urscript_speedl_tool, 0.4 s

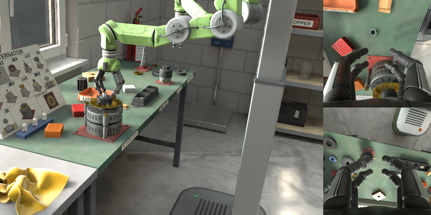R 118 372 1956, 0 100 0, -9 0 -100, 23, tips 18 -19 146, 18 20 147, -18 19 146, -18 -19 147. L -189 494 1449, 0 100 -1, 96 -1 -27, 46, tips 18 34 147, 18 -28 147, -18 -29 147, -18 28 147. Base. Camera 614, 3 36 93, 100 -8 0

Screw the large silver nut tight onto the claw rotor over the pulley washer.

speedl(in_tool([0.000, -0.001, 0.001, 0.00, 0.00, 0.00]), a=5) # right
rq_move(208) # right
set_thumb([0.000, 0.000, 0.000]) # right
set_index([0.000, 0.000, 0.000]) # right
set_middle([0.000, 0.000, 0.000]) # right
set_ring([0.000, 0.000, 0.000]) # right
speedl(in_tool([0.078, -0.011, 0.153, -0.01, 0.00, -0.87]), a=5) # left
rq_move(196) # left
set_thumb([0.000, -0.017, -0.004]) # left
set_index([0.000, 0.022, -0.006]) # left
set_middle([0.000, 0.023, -0.006]) # left
set_ring([0.000, -0.025, -0.005]) # left
set_base([0.000, 0.000, 0.000])
